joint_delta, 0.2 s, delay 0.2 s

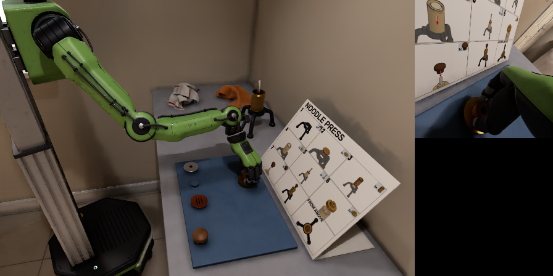R joints 23 39 66 -82 73, 492 -573 42, -1 0 -100, 6 -100 0, 28, tips 15 23 124, 21 65 125, 4 66 125, -12 60 121. Torso joints 774. Base. Camera -15 -1077 701, 45 68 -58, 84 -55 0

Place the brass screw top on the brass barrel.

R511508527449519484t500510498i500494499m500496499r500499500 B500500500
